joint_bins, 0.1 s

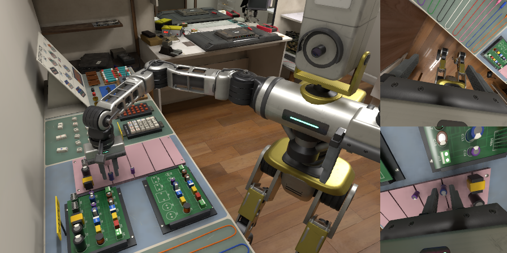R joints 92 72 -96 89 -89 86 -49, 442 -437 27, 0 0 -100, 91 -42 0, 26. L joints 154 36 -121 95 139 -100 49, 361 180 327, 0 0 -100, 0 -100 0, 110. Torso joints 329. Base. Camera 742 162 639, -62 -54 -57, -66 75 0

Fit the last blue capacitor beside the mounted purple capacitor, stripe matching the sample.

128 128 128 128 128 128 128 61 128 128 128 128 128 128 128 255 128 128 128 128
